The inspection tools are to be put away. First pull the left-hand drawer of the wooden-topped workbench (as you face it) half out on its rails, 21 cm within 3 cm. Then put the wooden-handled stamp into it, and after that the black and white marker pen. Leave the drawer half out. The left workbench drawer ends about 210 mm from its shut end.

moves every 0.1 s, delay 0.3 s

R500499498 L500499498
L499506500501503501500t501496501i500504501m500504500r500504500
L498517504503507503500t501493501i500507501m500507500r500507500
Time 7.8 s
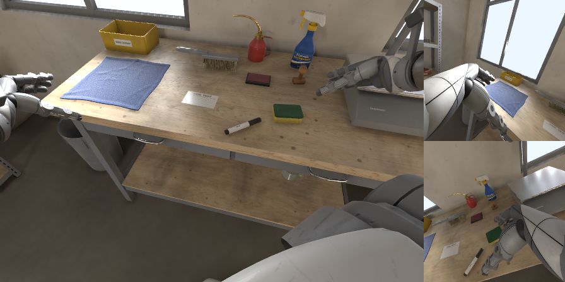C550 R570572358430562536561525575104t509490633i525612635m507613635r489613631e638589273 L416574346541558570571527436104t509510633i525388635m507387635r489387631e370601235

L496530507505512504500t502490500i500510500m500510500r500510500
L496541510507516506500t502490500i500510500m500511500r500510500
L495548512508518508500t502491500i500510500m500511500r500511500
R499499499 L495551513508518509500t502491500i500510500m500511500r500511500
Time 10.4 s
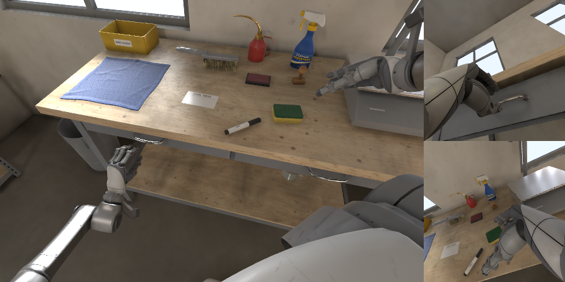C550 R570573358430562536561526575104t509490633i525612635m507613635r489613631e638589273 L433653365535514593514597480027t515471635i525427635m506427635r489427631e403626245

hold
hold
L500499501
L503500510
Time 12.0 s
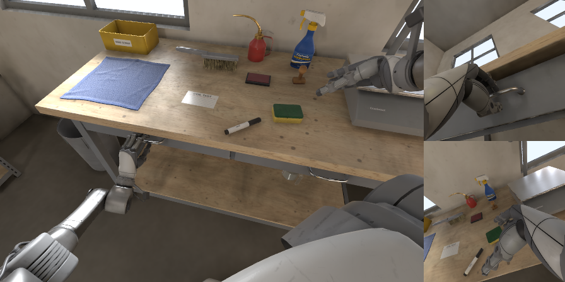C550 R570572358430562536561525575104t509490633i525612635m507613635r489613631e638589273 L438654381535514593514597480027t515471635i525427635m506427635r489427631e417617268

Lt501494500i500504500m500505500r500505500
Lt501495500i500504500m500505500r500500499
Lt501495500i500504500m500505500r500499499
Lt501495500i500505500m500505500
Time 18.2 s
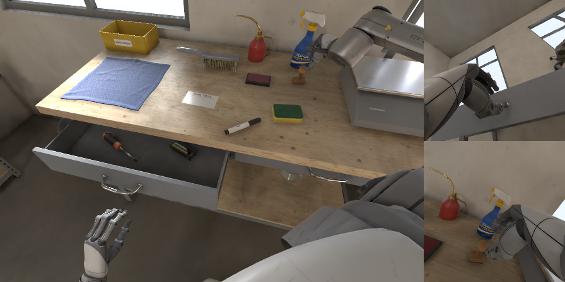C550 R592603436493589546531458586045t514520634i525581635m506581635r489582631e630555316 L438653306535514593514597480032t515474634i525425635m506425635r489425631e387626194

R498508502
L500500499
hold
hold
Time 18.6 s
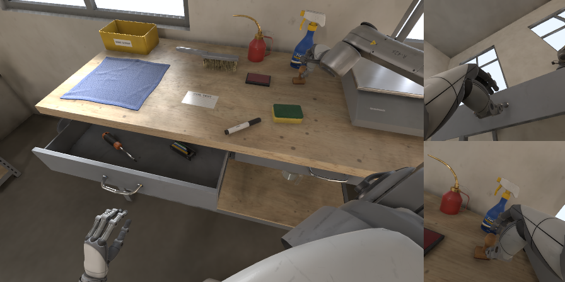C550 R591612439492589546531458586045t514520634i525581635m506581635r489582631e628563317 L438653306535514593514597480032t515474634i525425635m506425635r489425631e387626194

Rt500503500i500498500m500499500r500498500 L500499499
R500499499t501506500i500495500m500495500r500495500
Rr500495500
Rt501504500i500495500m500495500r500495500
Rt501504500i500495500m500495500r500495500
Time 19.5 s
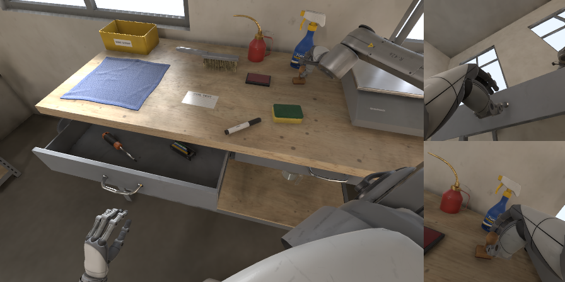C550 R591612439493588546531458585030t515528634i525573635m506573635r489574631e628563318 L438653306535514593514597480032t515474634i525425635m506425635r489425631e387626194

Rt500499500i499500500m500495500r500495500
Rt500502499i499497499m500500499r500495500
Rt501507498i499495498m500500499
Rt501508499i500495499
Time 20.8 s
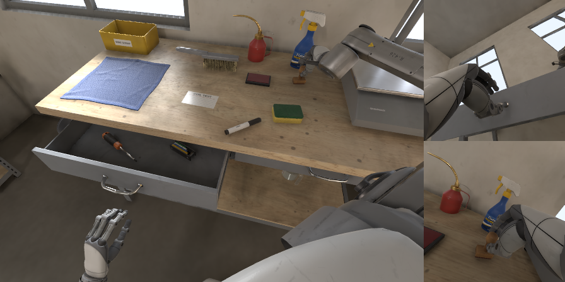C550 R591610439492588546531458585023t515530634i525570636m506569635r489564631e629561317 L438653306535514593514597480032t515474634i525425635m506425635r489425631e387626194

R468478474500490500500t500507499
R460492468500487500500t500508498i499494498
R456500465500486500500t500508498
R455501465499486500500t500508498e503497493
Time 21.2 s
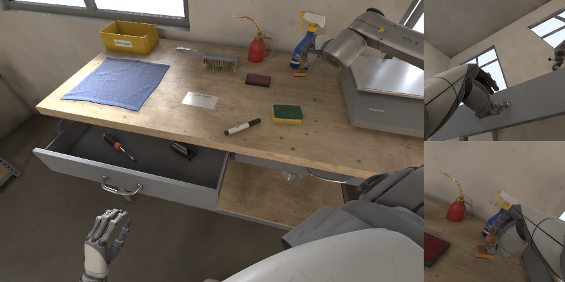C550 R583599433489588545523458588023t515530634i525570636m506568635r489564631e631552315 L438654306535514593514597480032t515474634i525425635m506425635r489425631e387626194

R454501464499485501500t500508498
R454500464500485501500t500508498
R455499464500485500500t500508498
R455501464499485500500t500508498
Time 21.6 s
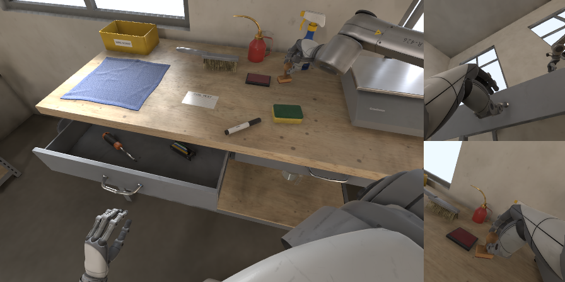C550 R565599419480589542505458591023t515530634i525569635m506568635r489564631e633549312 L438653306535514593514597480032t515474634i525425635m506425635r489425631e387626194

R455501465499485501500t500508498
R454501465500485501500t500508498
R454500465500485501500t500508498
R455500465500485500500t500508498
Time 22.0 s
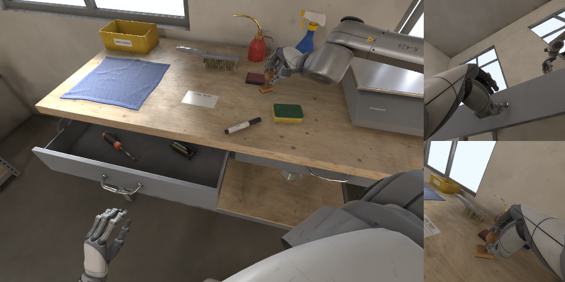C550 R546599404472589537486458590023t515530634i525569635m506568635r489564631e633549312 L438653306535514593514597480032t515474634i525425635m506425635r489425631e387626194

R455500465500485500500t500508498
R455500465500485501500t500508498
R454500465499485501500t500508498
R454500465499486500500t500508498
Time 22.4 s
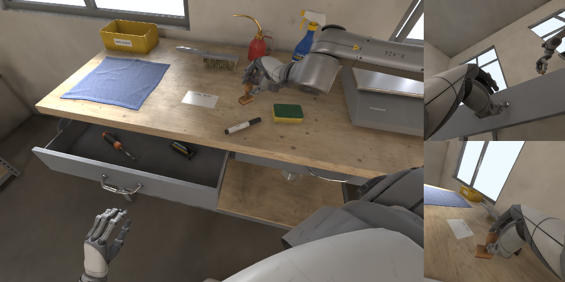C550 R526600390465589531468458585023t515530634i525569635m506568635r489564631e630551316 L438653306535514593514597480032t515474634i525425635m506425635r489425631e387626194

R454500465500486500500t500508498
R454501466500485501500t500508498
R454501465500485501500t500508498
R454500465500485500500t500508498
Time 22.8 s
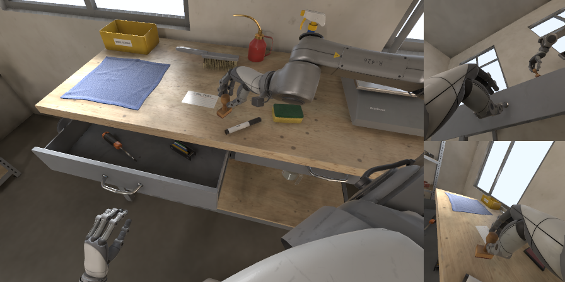C550 R507600375460589523451458577023t515530634i525569635m506568635r489564631e625559324 L438653306535514593514597480032t515474634i525425635m506425635r489425631e387626194

R454500465500485500500t500508498
R454500466499485501500t499508498i499495499
R455503466499485501500t499508498
R458509468500486500500t499508498e462531518
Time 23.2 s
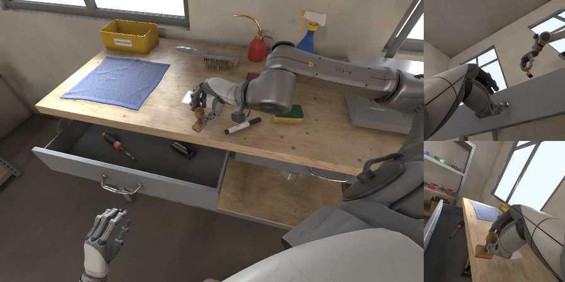C550 R488601361456589514436458565023t515530634i525569635m506568635r489564631e614570333 L438653306535514593514597480032t515474634i525425635m506425635r489425631e387626194

R468523475500490500500t499508499e471535507
R480538484500494501500t499508499e483533496
R491547491500497501500t499508498e494530489
R498549496t499508498e500528485
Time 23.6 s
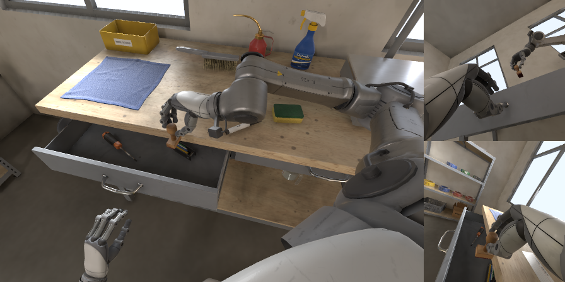C550 R471606348454589505425459552023t515530634i525570636m506568635r489564631e600583340 L438653306535514593514597480032t515474634i525425635m506425635r489425631e388626194

R501550499t499508498
R501547499t499508498
R500538498t499508498
R500526498t499508498
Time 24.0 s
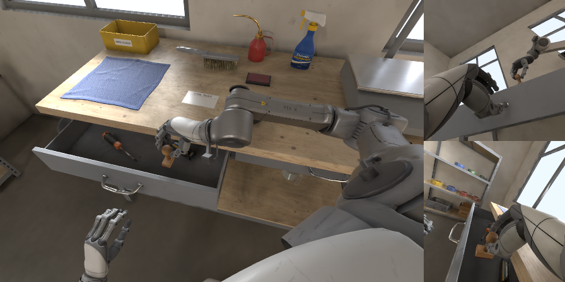C550 R469627346453588504424458550023t515530634i525570636m506568635r489564631e599595335 L438653306535514593514597480032t515474634i525425635m506425635r489425631e387626194

R501513499t499508498
R501504499t499508498
Rt499508498
Rt499508498
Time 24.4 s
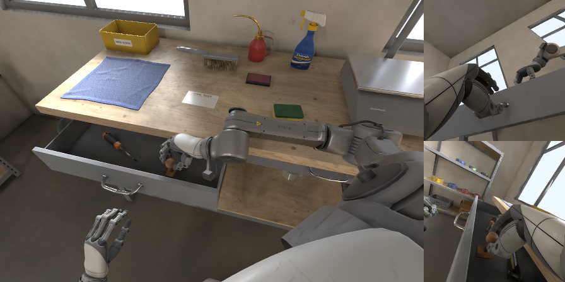C550 R469639346453588504424458550023t515530634i525570636m506568635r489564631e599601331 L438653306535514593514597480032t515474634i525425635m506425635r489425631e388626194

Rt499508498
Rt499508498
R500499500t499508498
Rt499508498
Rt498508498i500495499
Rt498508498
Rt498508498
Rt498508498
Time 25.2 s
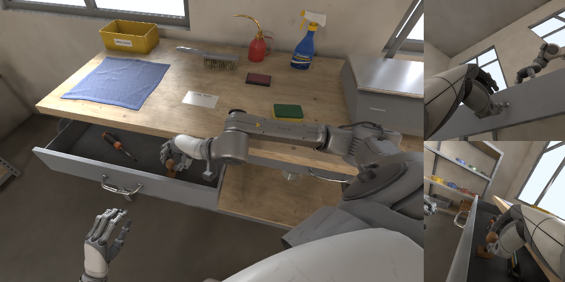C550 R469639346454588504424458550023t515530634i525570636m506568635r489564631e598601331 L438653306535514593514597480032t515474634i525425635m506425635r489425631e388626194

R500503499t498508498
R500511499t498508498
R501518499t498508498
R501521499t498508498
R500519499t498508498
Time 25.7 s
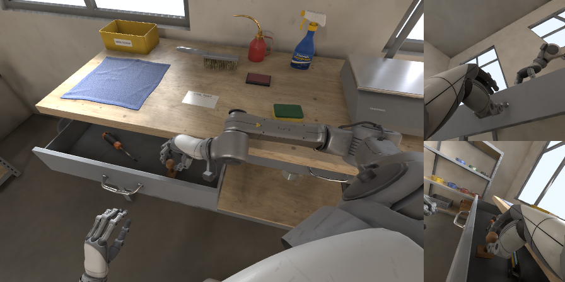C550 R469640346454588504424458550023t515530634i526570636m506568635r489564631e598602330 L438653306535514593514597480032t515474634i525425635m506425635r489425631e388626194

R500514499t498508498
R500507499t498508498
Rt498508498
Rt498508498
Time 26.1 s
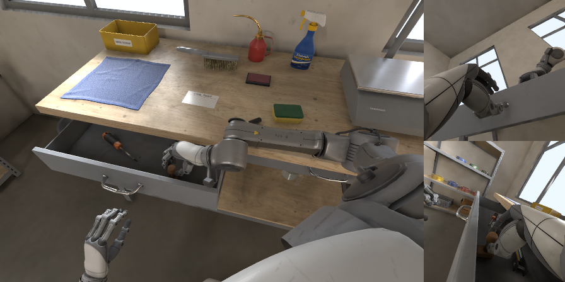C550 R469649346453588504424458550023t515530634i526570636m506568635r489564631e598605328 L438653306535514593514597480032t515474634i525425635m506425635r489425631e387626194

R501500499t498507498
Rt498507498
R500500499t499504499i500497499m500499500
Rt500500501i500499500m500499500
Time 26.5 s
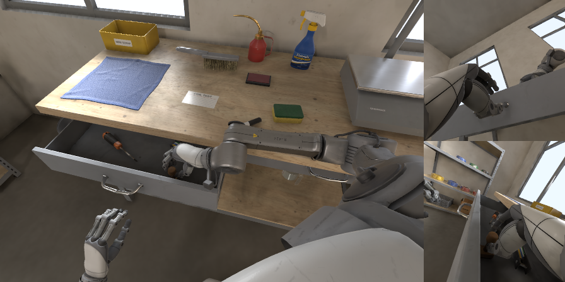C550 R469650346453588504424458550023t515531634i526570636m506569635r489564631e598605328 L438653306535514593514597480032t515474634i525425635m506425635r489425631e388626194

R499499498t500499500i500501500m500501500r500501500
Rt500499500
Ri500501500m500502500r500502500
Rt500499500i500502500r500502500
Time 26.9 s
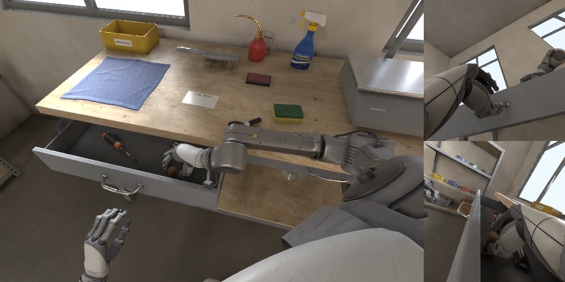C550 R469650346454588504424458550024t515529635i526571636m506569635r489564631e598605328 L438653306535514593514597480032t515474634i525425635m506425635r489425631e388626194

Rt499495500i500505500m500505500r500506500
Rt499492500i499508500m500508500r500510500
R501493499t499492500i499508500m500509500r500511500
R502482499r500511500
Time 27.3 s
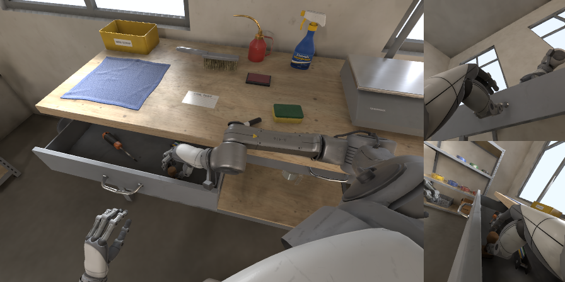C550 R468650346454588504424458550029t515528634i526573636m506572635r489567631e598605328 L438653306535514593514597480032t515474634i525425635m506425635r489425631e388626194

R502468500t500498500
R502457500m500501500
R503451501498501498500
R506448503494504496500
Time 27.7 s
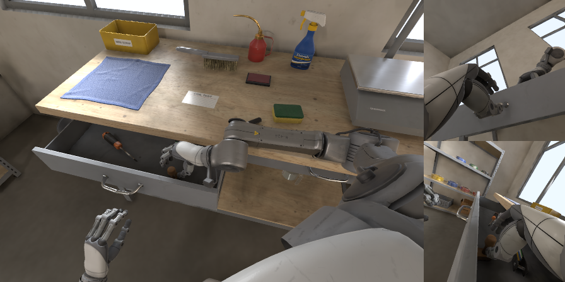C550 R469643346453588504424458550044t514520634i525581636m506581635r489580631e599602329 L438653306535514593514597480032t515474634i525425635m506425635r489425631e387626194

R509447505491506494500
R511449506490507493500e496466521
R510456505491506493500e495470518
R508467503492504495500
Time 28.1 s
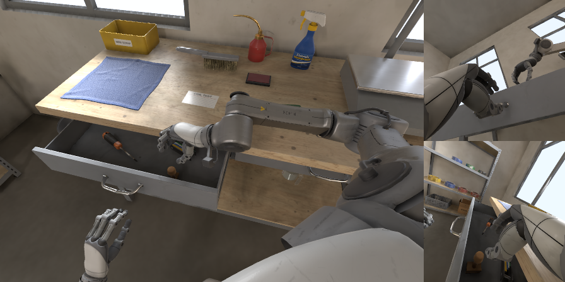C550 R472622347458591500425466557045t514520634i525581636m506581635r489581631e599590337 L438653306535514593514597480032t515474634i525425635m506425635r489425631e388626194

R505480502495503497500
R502491501
hold
hold
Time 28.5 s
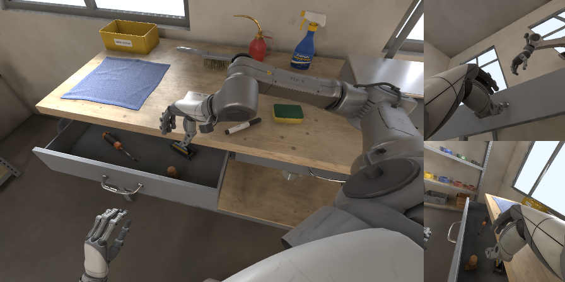C550 R475609349465593492427478565045t514520634i525581636m506581635r489582631e598580343 L438653306535514593514597480032t515474634i525425635m506425635r489425631e388626194

hold
hold
hold
R500500499
hold
R500500498
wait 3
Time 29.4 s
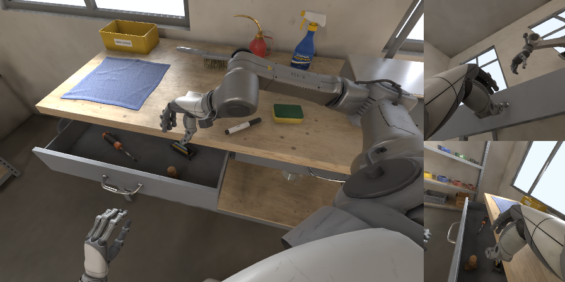C550 R475608349465593492428478565045t514520634i525581636m506581635r489582631e598580343 L438653306535514593514597480032t515474634i525425635m506425635r489425631e388626194

Rt499497501i499504501m500496498r500499500
Rt498488502i497515502m499481487r499485493
Rt496478500i495524500m499468465r499467475
Rt496475498i494525497m500473455r500465454
Rt497482497i494516496m501487462r502480451
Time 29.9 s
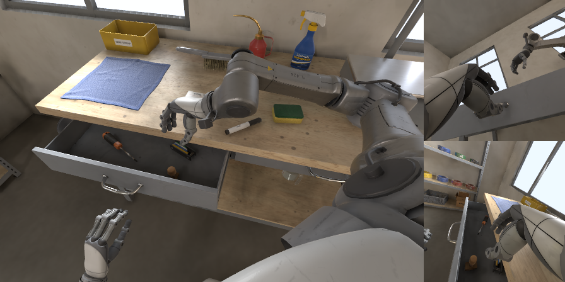C550 R475608349465593492428478565049t513516635i524587637m506574631r489577630e598580343 L438653306535514593514597480032t515474634i525425635m506425635r489425631e388626194

Rm501498484r501494467
Rm501499493r500500487
Rm500500496r500500496
Rt500499500
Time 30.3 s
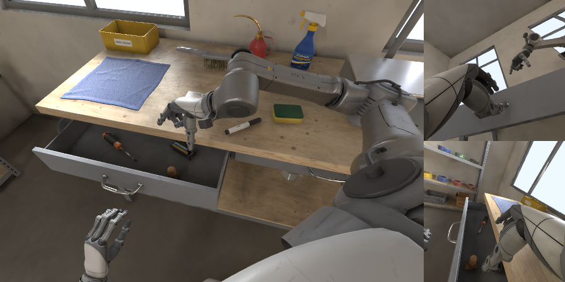C550 R475608349465593492428478565072t509491633i517612634m506547584r489543576e598580343 L438653306535514593514597480032t515474634i525425635m506425635r489425631e388626194

hold
hold
hold
R510496504498501499500t500502501i500493502
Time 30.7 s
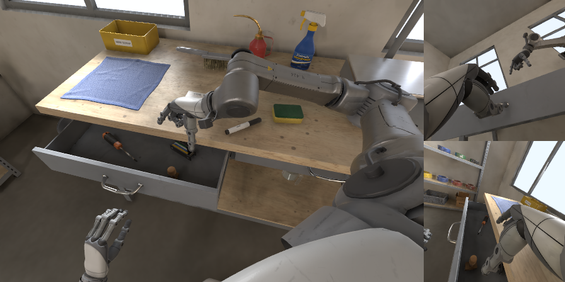C550 R475608349465593492428478565074t509489633i516612634m506547580r489543572e598580343 L438653306535514593514597480032t515474634i525425635m506425635r489425631e388626194

R521493510495503498500t501506501i500490502
R533490516493506498500t501509501i500487501
R541489520491507497500t502510500i500489500
R546488522491507498500t502510500i500490500
